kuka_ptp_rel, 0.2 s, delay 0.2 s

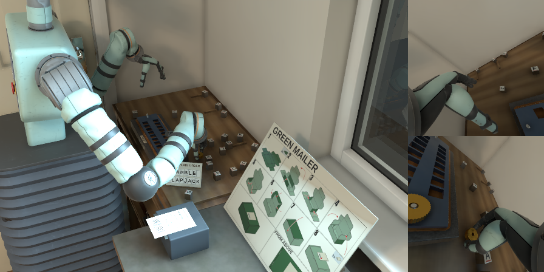R joints 25 38 -35 107 63 -71 18, 442 -136 27, 0 0 -100, 69 72 0, 16, tips 13 20 104, 13 60 105, 5 36 62. L joints 16 -1 -12 139 46 -155 94, 386 176 172, 2 -8 -100, -93 -38 2, 81, tips 12 10 103, 20 -89 104, 5 -89 105. Torso joints 275. Base. Camera -42 -1314 933, 33 77 -55, 92 -39 0

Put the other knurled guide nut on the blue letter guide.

R: PTP_REL {A1 -0.02, A2 0.09, A3 0.04, A4 0.05, A5 0.09, A6 0.00, A7 -0.02}
R: GRIP(9.9)
R: SET_thumb({thumb_x 0.0, thumb_y 1.0, thumb_z -0.9})
R: SET_index({index_x 0.0, index_y -1.8, index_z 0.1})
